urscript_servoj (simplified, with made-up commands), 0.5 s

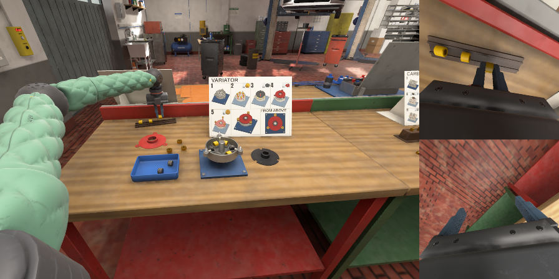R joints 114 78 -100 107 -81 102 -151, 661 -558 224, 0 0 -100, 0 100 0, 110. L joints 100 66 -106 64 -84 85 42, 826 786 53, 0 0 -100, 71 -70 0, 17. Torso joints 623. Head 31 32. Camera 139 47 503, 72 43 -54, 51 -86 0
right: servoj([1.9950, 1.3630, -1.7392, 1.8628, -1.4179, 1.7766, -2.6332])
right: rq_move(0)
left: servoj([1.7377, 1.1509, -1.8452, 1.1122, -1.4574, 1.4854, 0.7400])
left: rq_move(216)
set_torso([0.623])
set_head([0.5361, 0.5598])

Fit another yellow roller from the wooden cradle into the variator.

right: servoj([1.9929, 1.3623, -1.7407, 1.8622, -1.4191, 1.7739, -2.6335])
left: servoj([1.8799, 1.2172, -1.8153, 1.3971, -1.4776, 1.6293, 0.8023])
left: rq_move(255)
set_torso([0.624])
set_head([0.5348, 0.5601])
